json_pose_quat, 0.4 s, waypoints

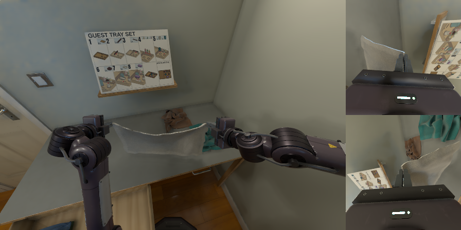R 487 -167 1126, 83 27 -48, -50 0 -87, 2. L 489 290 1126, 82 0 -57, 57 0 82, 3. Base. Head 0 43. Camera 137 -1 1515, 73 0 -68, 0 -100 0
{"right": {"position": [0.487, -0.167, 1.126], "rotation": [0.433, -0.656, 0.557, -0.267], "gripper": 0.002}, "left": {"position": [0.489, 0.290, 1.126], "rotation": [0.328, 0.628, 0.625, 0.327], "gripper": 0.003}, "base": [0.000, 0.000, 0.000], "head": [0.001, 0.750]}

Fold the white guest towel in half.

{"right": {"rotation": [0.433, -0.656, 0.558, -0.267], "gripper": 0.000}, "left": {"rotation": [0.328, 0.628, 0.625, 0.328], "gripper": 0.000}}
